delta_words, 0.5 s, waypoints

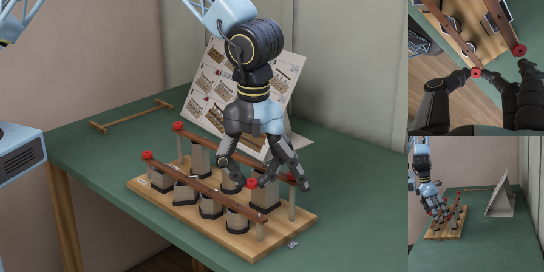R 71 559 978, -2 100 1, 100 2 2, 19, tips 0 -23 175, 30 98 175, 0 19 178, -30 100 174. Base. Camera 719, -2 43 90, 100 5 0

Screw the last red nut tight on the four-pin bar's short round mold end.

R right 12 down 27 near 17 cw 3 close 15t500514495i500500500m500477490r500501500 B500500500
